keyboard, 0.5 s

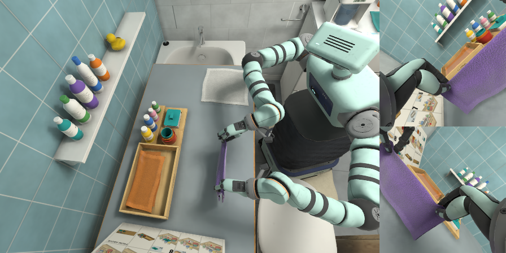R 60 745 352, -40 92 -6, -91 -40 -14, 3, tips 13 34 103, 17 48 106, 3 51 104. L 30 745 162, -40 91 4, 91 41 -9, 3, tips 12 -29 104, 14 -42 105, 4 -47 105. Base. Camera 1693, -10 86 49, 99 11 0

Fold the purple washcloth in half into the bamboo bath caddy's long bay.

R> a2 f2 x3 L> a2 f2 x3 B 82 -2 -0.1
